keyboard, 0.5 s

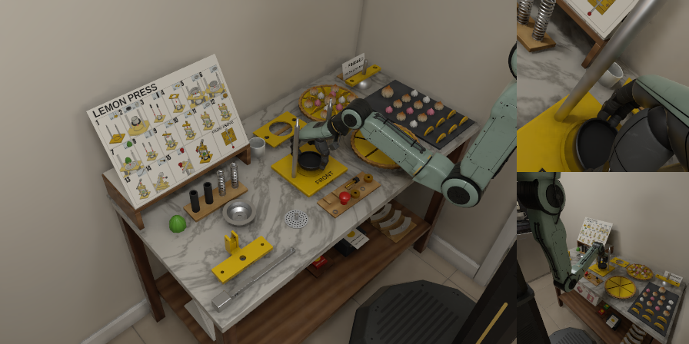R 156 1064 1112, 0 100 0, -81 0 59, 75, tips 20 10 149, 31 103 150, 8 105 150, -13 51 67. Base. Camera 1116, -1 71 70, 100 1 0

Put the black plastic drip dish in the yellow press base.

> a3 f6 s4 i1 e1 x14
